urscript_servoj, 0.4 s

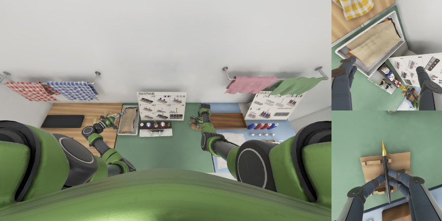R joints 11 15 52 0 -100 0, 469 -293 27, 12 -2 -99, 97 -19 12, 5, tips 0 -11 146, 12 11 147, -12 11 147. L joints 51 -7 93 74 -87 83, 435 369 187, 47 -31 -83, 64 -53 56, 126, tips 0 75 145, 12 -74 147, -12 -74 147. Torso joints 833. Base. Head 0 63. Camera 97 0 1019, 46 0 -89, 0 -100 0
servoj([0.1848, 0.2655, 0.9128, 0.0042, -1.7522, 0.0044]) # right
rq_move(245) # right
set_thumb([0.000, -0.011, 0.146]) # right
set_index([0.012, 0.011, 0.147]) # right
set_middle([-0.012, 0.011, 0.147]) # right
servoj([0.8969, -0.1297, 1.6188, 1.2977, -1.5240, 1.4508]) # left
rq_move(0) # left
set_thumb([0.000, 0.075, 0.145]) # left
set_index([0.012, -0.074, 0.147]) # left
set_middle([-0.012, -0.074, 0.147]) # left
set_torso([0.833])
set_base([0.000, 0.000, 0.0000])
set_head([0.0019, 1.0935])

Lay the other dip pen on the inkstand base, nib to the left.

servoj([0.1594, 0.1628, 1.1323, 0.0123, -1.8431, 0.0114]) # right
rq_move(255) # right
set_thumb([0.000, -0.006, 0.144]) # right
set_index([0.012, 0.007, 0.146]) # right
set_middle([-0.012, 0.007, 0.146]) # right
servoj([0.8977, -0.1299, 1.6191, 1.2979, -1.5248, 1.4506]) # left
set_index([0.012, -0.073, 0.146]) # left
